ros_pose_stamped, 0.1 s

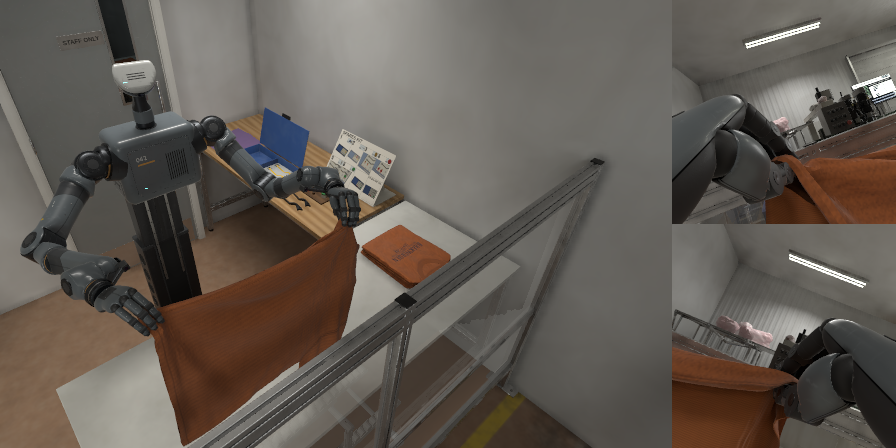R 793 -322 1422, 74 35 -57, 61 -1 79, 0, tips 18 47 120, 24 58 125, 6 55 124, -13 51 121. L 797 247 1423, 71 -43 -55, -61 1 -79, 0, tips 16 -44 121, 24 -56 126, 6 -53 125, -13 -48 121. Base. Camera 1533 -473 2195, -58 54 -60, 67 74 2
right_pose: {position: {x: 0.7929, y: -0.3223, z: 1.4224}, orientation: {x: 0.572, y: 0.678, z: 0.420, w: 0.194}}
right_gripper: {position: 0.0000}
right_thumb: {thumb_x: 0.0176, thumb_y: 0.0468, thumb_z: 0.1200}
right_index: {index_x: 0.0245, index_y: 0.0581, index_z: 0.1251}
right_middle: {middle_x: 0.0056, middle_y: 0.0554, middle_z: 0.1241}
right_ring: {ring_x: -0.0129, ring_y: 0.0507, ring_z: 0.1210}
left_pose: {position: {x: 0.7974, y: 0.2472, z: 1.4231}, orientation: {x: -0.548, y: 0.690, z: -0.444, w: 0.165}}
left_gripper: {position: 0.0000}
left_thumb: {thumb_x: 0.0164, thumb_y: -0.0435, thumb_z: 0.1210}
left_index: {index_x: 0.0243, index_y: -0.0563, index_z: 0.1256}
left_middle: {middle_x: 0.0056, middle_y: -0.0534, middle_z: 0.1249}
left_ring: {ring_x: -0.0126, ring_y: -0.0475, ring_z: 0.1208}
base: {forward: 0.0000, left: 0.0000, turn_left: 0.000}

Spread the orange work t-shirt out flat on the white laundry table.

right_pose: {position: {x: 0.7911, y: -0.3229, z: 1.4233}, orientation: {x: 0.571, y: 0.677, z: 0.421, w: 0.195}}
right_thumb: {thumb_x: 0.0210, thumb_y: 0.0689, thumb_z: 0.1080}
right_index: {index_x: 0.0225, index_y: 0.0362, index_z: 0.1152}
right_middle: {middle_x: 0.0056, middle_y: 0.0455, middle_z: 0.1192}
right_ring: {ring_x: -0.0130, ring_y: 0.0506, ring_z: 0.1210}
left_pose: {position: {x: 0.7957, y: 0.2472, z: 1.4243}, orientation: {x: -0.548, y: 0.689, z: -0.444, w: 0.167}}
left_thumb: {thumb_x: 0.0214, thumb_y: -0.0688, thumb_z: 0.1076}
left_index: {index_x: 0.0223, index_y: -0.0328, index_z: 0.1146}
left_middle: {middle_x: 0.0056, middle_y: -0.0434, middle_z: 0.1195}
left_ring: {ring_x: -0.0128, ring_y: -0.0473, ring_z: 0.1207}
